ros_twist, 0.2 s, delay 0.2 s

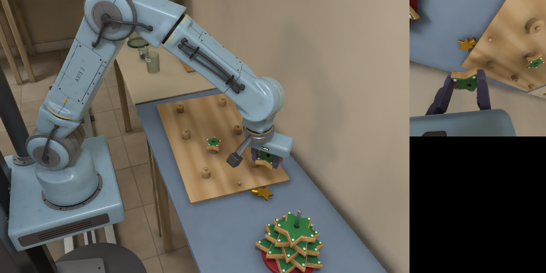R 515 -227 124, 14 12 -98, -67 74 0, 42. Camera 169 -785 719, 27 72 -64, 94 -35 0

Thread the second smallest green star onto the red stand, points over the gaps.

twist: {linear: {x: -0.022, y: -0.133, z: 0.076}, angular: {x: 0.00, y: 0.00, z: 0.02}}
gripper: {position: 0.038}
